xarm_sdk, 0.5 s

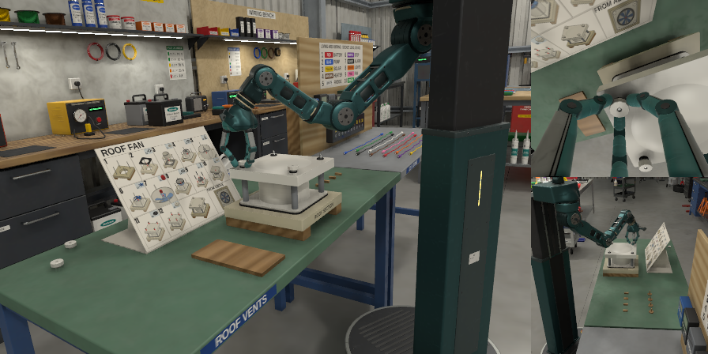R 174 561 989, 0 0 -100, -37 -93 0, 26, tips 0 -21 152, 18 10 152, -19 11 152. Base. Camera -839 1011 1233, 86 -44 -26, -47 -88 -6
arm.set_servo_cartesian([174.4, 561.1, 988.6, -179.9, 0.1, -21.5])
arm.set_gripper_position(151)
arm.move_thumb(0.0, -20.9, 152.4)
arm.move_index(18.1, 10.5, 152.1)
arm.move_middle(-19.3, 11.2, 152.3)
base.move(0.0, 0.0, 0.0)

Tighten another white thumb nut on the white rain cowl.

arm.set_servo_cartesian([174.5, 561.1, 988.1, -180.5, 0.1, -53.4])
arm.set_gripper_position(45)
arm.move_thumb(0.0, 7.9, 136.0)
arm.move_index(-14.7, -9.0, 127.3)
arm.move_middle(14.3, -8.2, 127.9)
